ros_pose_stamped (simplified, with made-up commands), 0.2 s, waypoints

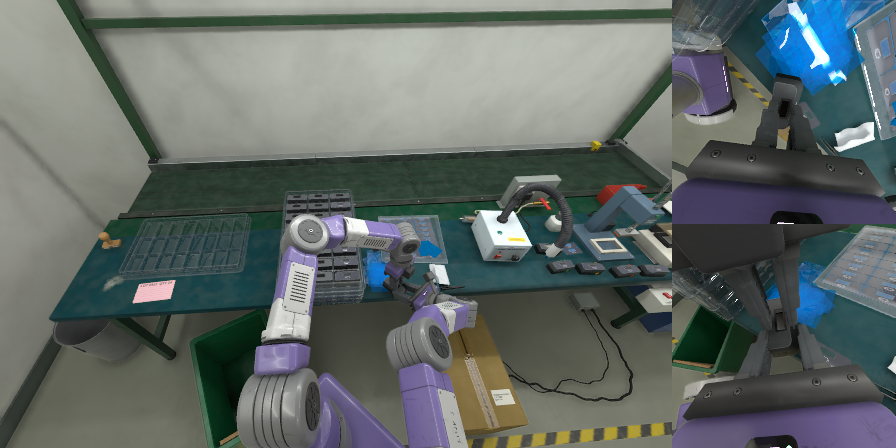R 522 188 44, 7 82 -57, 100 -9 0, 39. L 523 212 70, 0 -7 -100, 100 -7 0, 19. Camera 29 52 910, 50 43 -75, 66 -75 0
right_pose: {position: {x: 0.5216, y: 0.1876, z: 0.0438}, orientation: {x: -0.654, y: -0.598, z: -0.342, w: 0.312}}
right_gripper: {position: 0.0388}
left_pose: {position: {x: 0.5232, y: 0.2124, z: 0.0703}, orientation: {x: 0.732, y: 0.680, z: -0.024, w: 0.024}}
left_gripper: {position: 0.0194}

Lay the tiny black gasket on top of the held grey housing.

right_pose: {position: {x: 0.5207, y: 0.1870, z: 0.0439}, orientation: {x: -0.661, y: -0.593, z: -0.341, w: 0.309}}
right_gripper: {position: 0.0331}
left_pose: {position: {x: 0.5298, y: 0.2154, z: 0.0793}, orientation: {x: 0.705, y: 0.709, z: -0.023, w: 0.020}}
left_gripper: {position: 0.0200}
